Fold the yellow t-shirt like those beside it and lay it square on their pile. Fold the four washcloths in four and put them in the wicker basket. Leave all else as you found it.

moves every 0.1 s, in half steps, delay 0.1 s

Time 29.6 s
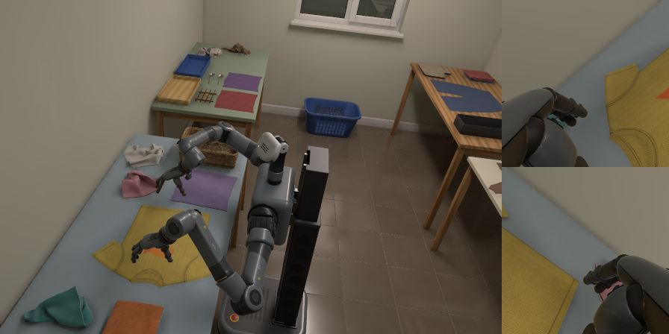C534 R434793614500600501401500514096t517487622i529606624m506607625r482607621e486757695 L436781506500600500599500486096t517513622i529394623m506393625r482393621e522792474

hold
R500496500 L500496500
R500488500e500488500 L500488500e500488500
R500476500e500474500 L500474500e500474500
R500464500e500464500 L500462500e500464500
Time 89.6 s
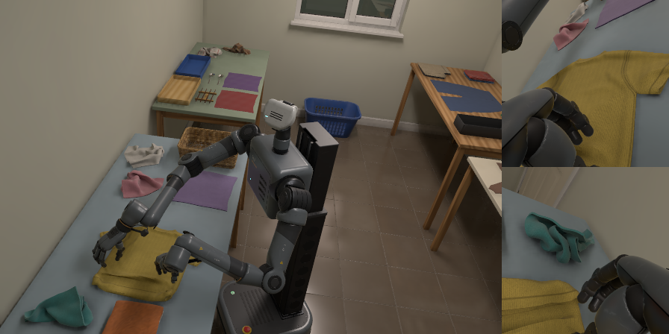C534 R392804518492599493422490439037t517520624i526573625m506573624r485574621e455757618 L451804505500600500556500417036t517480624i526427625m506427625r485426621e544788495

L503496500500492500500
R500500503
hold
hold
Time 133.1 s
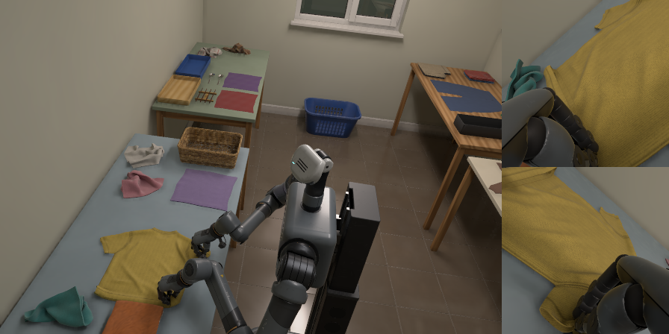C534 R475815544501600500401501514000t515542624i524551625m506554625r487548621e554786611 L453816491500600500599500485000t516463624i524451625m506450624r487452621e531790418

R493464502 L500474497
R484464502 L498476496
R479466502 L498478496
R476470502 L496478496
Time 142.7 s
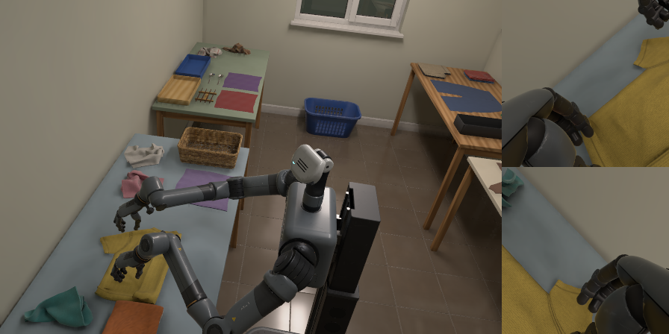C534 R401795553500600500401500488034t517521624i526571625m506572624r485572621e507762591 L417795495500600500599499486034t517478623i526428625m506428625r485428621e502778433

hold
B501500500
B509500500
B523500500
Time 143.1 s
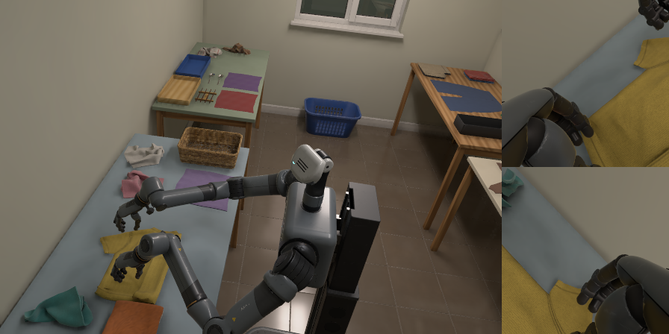C534 R400794553499600501401499488034t517521624i526571625m506572624r485572621e506762591 L416794495500600500599500486034t517478623i526428625m506428625r485428621e501778433

B537500500
R490508502 B545500500
B547500500
B543500500
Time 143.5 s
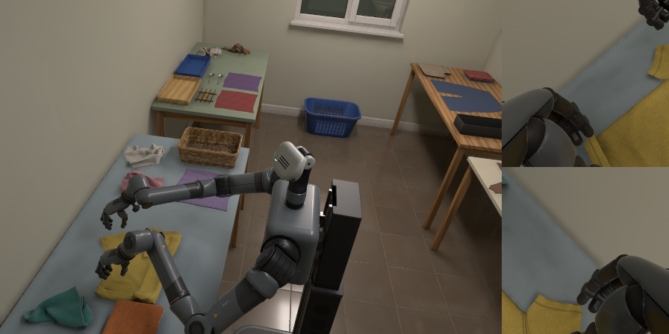C534 R381795556500600500401500488034t517521624i526571625m506572624r485572621e489762594 L397795498501600500599499486034t517478623i526428625m506428625r485428621e483779435

B531500500
B515500500
hold
hold
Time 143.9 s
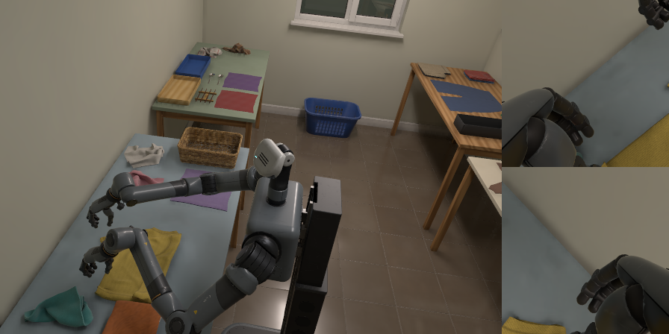C534 R373795557500600500401500488034t517521624i526571625m506572624r485572621e480762595 L389795499501600500599499486034t517478623i526428625m506428625r485428621e475778437

hold
hold
hold
hold
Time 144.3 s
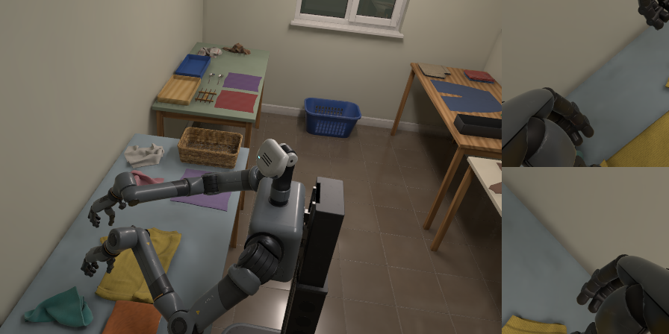C534 R374795557500600500401500488034t517521624i526571625m506572624r485572621e480762595 L389795499501600500599499486034t517478623i526428625m506428625r485428621e475778437

hold
R506510497500492500500 L498508493500506500500
R508528494500484500500 L488524486500510500500
R508546494499478499500 L484538482501514501500
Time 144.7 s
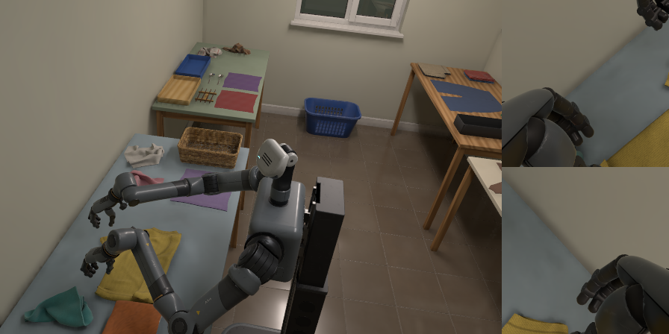C534 R375798556500600501402500483034t517521624i526571625m506572624r485572621e481763595 L389797498501600500598499482034t517478623i526428625m506428625r485428621e476779436

R508550494499474501500 L487546482501518501500
R511554494500476500500 L494550483500516500500
R508554497500482500500 L498552487500512500500
R504550498499488499500 L500548494501508501500
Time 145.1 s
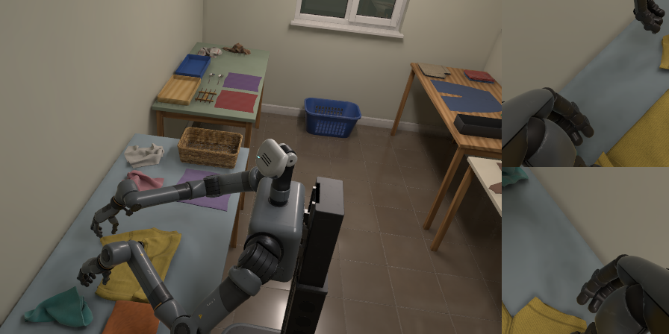C534 R377809555500600501406500466034t517521624i526571625m506572624r485572621e483767595 L387808494501600500596499471034t517478623i526428625m506428625r485428621e479780433

R504542498499492499500 L498542496501504501500
R503522497 L500524500
R501506499
hold
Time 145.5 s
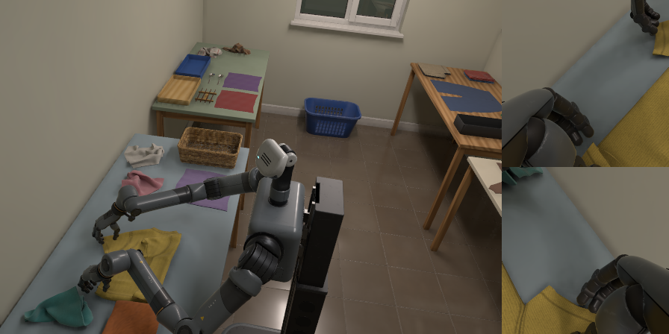C534 R377815555500600500407500463034t517521624i526571625m506572624r485572621e484768594 L386813494500600500595500469034t517478623i526428625m506428625r485428621e481782432

hold
L500502500
R499506501 L499508499499502501500
R497510500 L499514499
R499512499 L497516497
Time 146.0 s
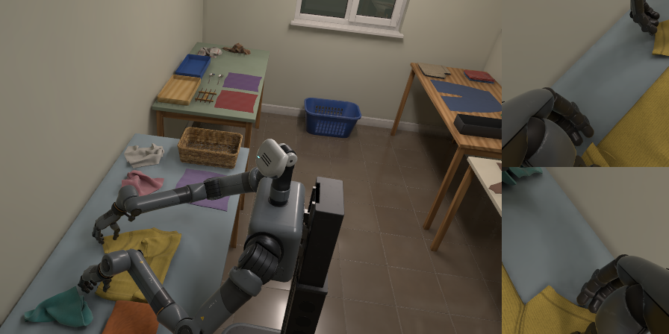C534 R377815555500600500407500463034t517521624i526571625m506572624r485572621e484768594 L386814494499600500595500468034t517478623i526428625m506428625r485428621e481782432

R497512497 L497516500
R497514500 L499516499
R497512500 L497516497
R499508499 L499512499
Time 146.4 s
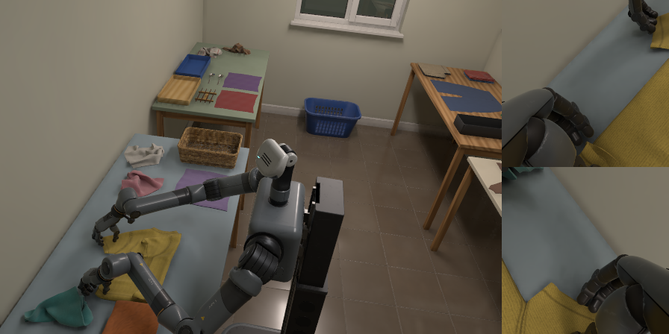C534 R376818555500600500407500463034t517521624i526571625m506572624r485572621e483768593 L386818494500600500595500468034t517478623i526428625m506428625r485428621e481783433

R500508500t500501500 L500508500
Rm500501501 L499510499
R500508500500500500500 L499508499
Lt500499501
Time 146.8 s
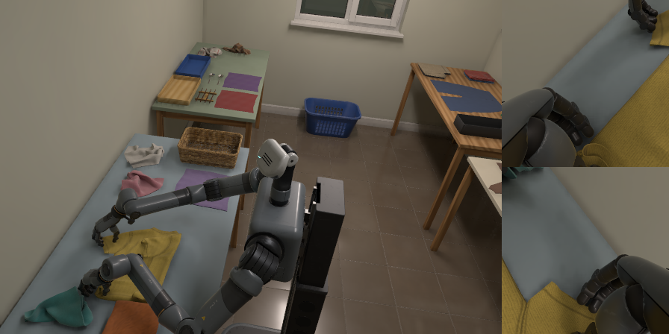C534 R376818555500600500407500463033t516521624i526571625m506571624r485572621e483769593 L386818494499600500595501468034t517479623i526428625m506428625r485428621e481783433

R500510500m500501501
hold
Rt501501500
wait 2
Rt500506500i499494500m500496501r501494500 Lt500493500i499506500m500506500r500505500
R501508501 L501510499
